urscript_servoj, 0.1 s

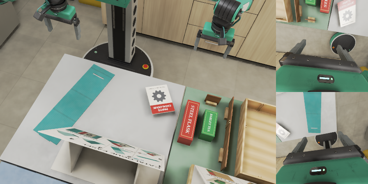R joints 93 12 -65 91 93 -115 80, 546 14 321, 0 0 -100, 0 -100 0, 110. L joints -44 84 70 111 95 -115 17, 388 577 274, 0 0 -100, 0 -100 0, 110. Torso joints 587. Base. Camera 1189 496 1053, -54 -14 -83, -32 95 5
servoj([1.6153, 0.2077, -1.1373, 1.5854, 1.6251, -2.0121, 1.3991]) # right
rq_move(0) # right
servoj([-0.7689, 1.4634, 1.2194, 1.9310, 1.6592, -2.0158, 0.2885]) # left
rq_move(0) # left
set_torso([0.587])
set_base([0.000, 0.000, 0.0000])

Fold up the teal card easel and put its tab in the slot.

servoj([1.6144, 0.2157, -1.1345, 1.5942, 1.6271, -2.0127, 1.4003]) # right
servoj([-0.7664, 1.4652, 1.2223, 1.9390, 1.6634, -2.0191, 0.2978]) # left
set_base([0.005, 0.037, 0.0941])
